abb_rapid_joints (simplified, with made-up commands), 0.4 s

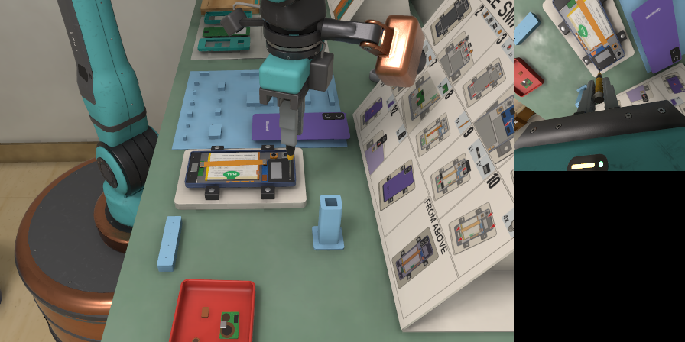R joints 25 -9 107 0 82 -25, 518 -208 978, -1 1 -100, -1 100 1, 15. Camera 679 -702 1364, -30 69 -66, 93 37 -3
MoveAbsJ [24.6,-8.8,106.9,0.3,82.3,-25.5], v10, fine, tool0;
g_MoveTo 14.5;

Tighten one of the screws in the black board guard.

MoveAbsJ [24.7,-9.0,107.3,-0.1,81.6,36.2], v10, fine, tool0;
g_MoveTo 0.0;
